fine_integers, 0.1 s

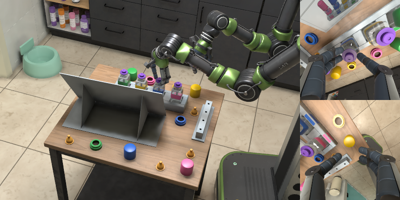R 444 -81 162, 0 0 -100, -69 -72 0, 39, tips 0 -28 145, 12 28 147, -12 29 146. L 621 -12 131, -2 0 -100, 64 -77 -2, 31, tips 0 25 146, 12 -23 147, -12 -24 147. Base. Camera 578 1404 1299, 4 -74 -68, -99 -10 4
44368,-8058,16180,29160,-11647,10,3943,0,-2818,14527,1151,2803,14651,-1152,2866,14644,62091,-1221,13134,-29427,-10735,348,3123,0,2477,14564,1151,-2276,14707,-1151,-2437,14743,0,0,0

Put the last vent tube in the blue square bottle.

44358,-8063,16196,29159,-11646,18,4120,0,-3016,14522,1152,2891,14644,-1152,2945,14638,62103,-1204,13302,-29387,-10845,356,4009,0,3083,14564,1151,-2881,14709,-1151,-3033,14741,-2,-9,-4
